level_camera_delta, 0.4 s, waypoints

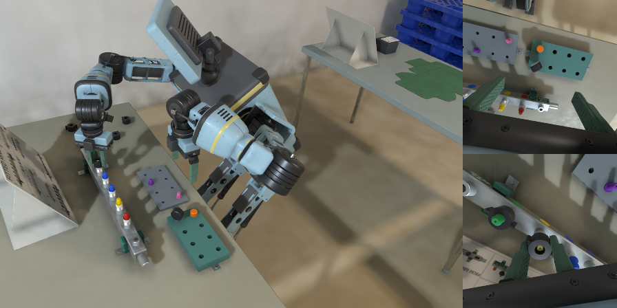R -395 877 1069, 1 100 0, 98 -1 -18, 33. L -83 737 899, 0 100 0, 52 -1 -85, 110. Base. Camera 994, 5 60 80, 100 -8 0

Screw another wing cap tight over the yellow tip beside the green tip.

R500516500500500500493 L500500500 B500500500
